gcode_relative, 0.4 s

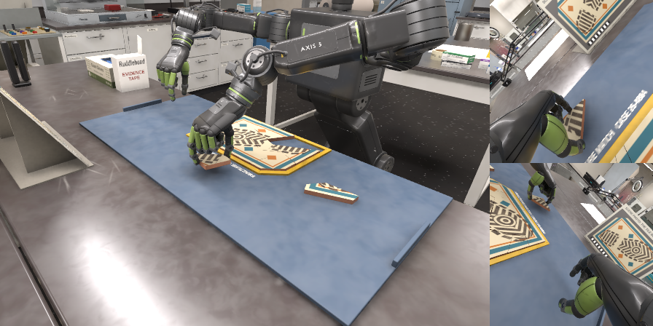R 483 -215 83, 1 0 -100, 88 48 1, 30, tips 15 15 125, 15 78 125, 6 44 74, -10 40 66, -22 39 60. L 593 122 48, 2 0 -100, -98 21 -2, 39, tips 15 -9 124, 15 -81 125, 6 -44 67, -10 -41 59, -21 -40 54. Base. Camera 951 663 399, -56 -66 -49, -77 63 2

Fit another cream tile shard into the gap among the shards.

T1 G91 G1 X0.0 Y0.0 Z0.0 A0.0 B0.0 C0.0 S30.1
T2 G91 G1 X-20.1 Y0.4 Z15.1 A0.2 B0.9 C-16.6 S23.7
T2 M100 (middle) 0.3 -1.1 -2.9
T2 M100 (ring) 0.1 -1.2 -1.2
T2 M100 (little) -0.6 -1.1 -1.1
